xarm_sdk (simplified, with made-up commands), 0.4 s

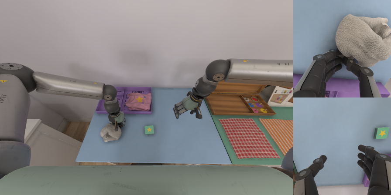R 422 -229 929, 0 8 -100, -12 99 8, 82, tips 0 -51 145, 23 49 147, 0 49 147, -23 49 147. L 407 192 803, 0 7 -100, -14 99 7, 0, tips 0 9 144, 23 -6 146, 0 -7 144, -23 -6 145. Base. Head 0 52. Camera 130 -1 1452, 62 0 -79, 0 -100 0
right.set_servo_cartesian([421.9, -229.2, 928.9, 175.6, 0.5, -173.2])
right.set_gripper_position(553)
right.move_thumb(0.0, -50.7, 144.9)
right.move_index(23.0, 49.0, 146.6)
right.move_middle(0.0, 49.0, 146.7)
right.move_ring(-23.0, 49.4, 146.9)
left.set_servo_cartesian([407.4, 191.8, 803.4, 176.0, 0.4, -172.0])
left.set_gripper_position(0)
left.move_thumb(0.0, 8.8, 143.6)
left.move_index(23.0, -5.9, 145.7)
left.move_middle(0.0, -6.8, 144.5)
left.move_ring(-23.0, -5.8, 145.4)
base.move(0.0, 0.0, 0.0)
head.move(-0.1, 51.6)

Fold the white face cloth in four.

right.set_servo_cartesian([422.0, -229.3, 928.8, 175.6, 0.5, -173.2])
right.set_gripper_position(550)
right.move_thumb(0.0, -50.6, 145.0)
right.move_index(23.0, 48.6, 146.6)
right.move_middle(0.0, 48.7, 146.7)
right.move_ring(-23.0, 49.0, 146.9)
left.set_servo_cartesian([405.4, 192.7, 814.6, 177.6, 0.4, -170.4])
left.set_gripper_position(277)
left.move_thumb(0.0, 35.5, 144.5)
left.move_index(23.0, -25.4, 146.9)
left.move_middle(0.0, -26.8, 146.4)
left.move_ring(-23.0, -25.2, 146.6)
